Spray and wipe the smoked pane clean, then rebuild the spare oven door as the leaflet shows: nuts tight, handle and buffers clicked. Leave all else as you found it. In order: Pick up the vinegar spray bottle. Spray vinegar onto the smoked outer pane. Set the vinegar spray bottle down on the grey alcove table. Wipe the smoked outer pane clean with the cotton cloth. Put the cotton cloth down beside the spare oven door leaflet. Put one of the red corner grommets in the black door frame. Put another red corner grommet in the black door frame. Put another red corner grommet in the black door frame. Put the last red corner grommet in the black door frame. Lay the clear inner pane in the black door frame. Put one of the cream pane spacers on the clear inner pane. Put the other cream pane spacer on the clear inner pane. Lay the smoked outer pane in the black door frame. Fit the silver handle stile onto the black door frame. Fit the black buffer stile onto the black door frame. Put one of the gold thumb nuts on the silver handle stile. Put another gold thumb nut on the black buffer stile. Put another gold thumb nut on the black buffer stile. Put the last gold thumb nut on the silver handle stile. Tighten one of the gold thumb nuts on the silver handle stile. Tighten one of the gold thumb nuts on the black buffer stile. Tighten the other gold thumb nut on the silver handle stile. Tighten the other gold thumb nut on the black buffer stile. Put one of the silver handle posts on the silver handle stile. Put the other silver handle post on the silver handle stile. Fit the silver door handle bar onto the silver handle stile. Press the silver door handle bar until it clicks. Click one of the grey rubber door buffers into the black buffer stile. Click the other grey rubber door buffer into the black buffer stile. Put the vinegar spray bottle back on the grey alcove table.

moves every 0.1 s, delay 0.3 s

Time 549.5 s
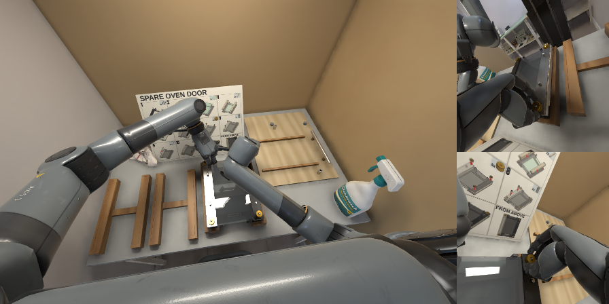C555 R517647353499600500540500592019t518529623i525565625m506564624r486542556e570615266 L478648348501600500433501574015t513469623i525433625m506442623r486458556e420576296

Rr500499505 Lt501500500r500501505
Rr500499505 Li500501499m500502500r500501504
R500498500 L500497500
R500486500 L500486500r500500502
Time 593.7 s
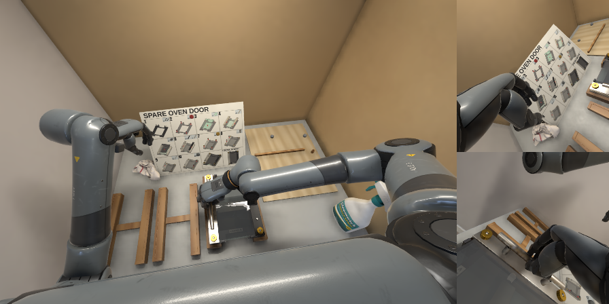C555 R482654305483598496404482476007t517534623i525559625m506558624r487556621e594576303 L429610339500600500471501404026t517474623i525432624m506432624r487459567e422614245

R500504500
R500505500
R501506500499500499500
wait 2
R501507501
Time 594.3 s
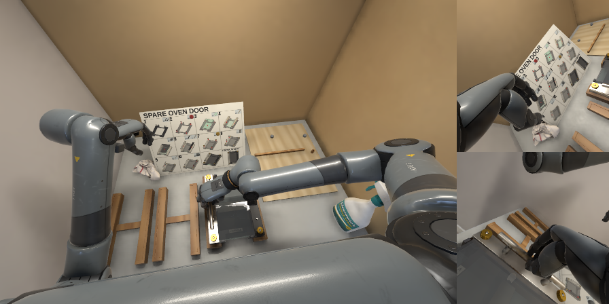C555 R482654305483598496404482476007t517534623i525559625m506558624r487556621e594576303 L429610339500600500471501404026t517474623i525432624m506432624r487459567e422614245

R501508501
R501508500
hold
hold
R501509501
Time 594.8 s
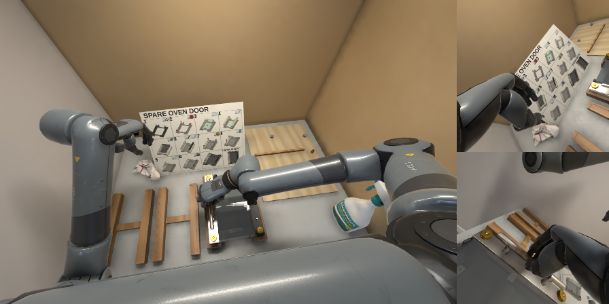C555 R482654306483598496404482476007t517534623i525559625m506558624r487556621e594576304 L429610339500600501471501404026t517474623i525432624m506432624r487459567e422614245

R501511500
Rt503527488r500496499
hold
hold
R501507500
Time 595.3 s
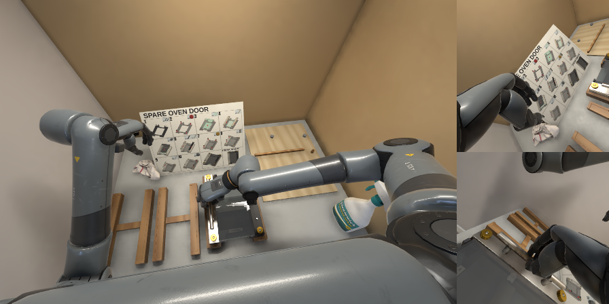C555 R482655306483598496404482476007t517534623i525558625m506558624r487556621e593576304 L429610339500600501471501404026t517474623i525432624m506432624r487459567e422614245

R501503500
R501501500
R501498500
R501498500
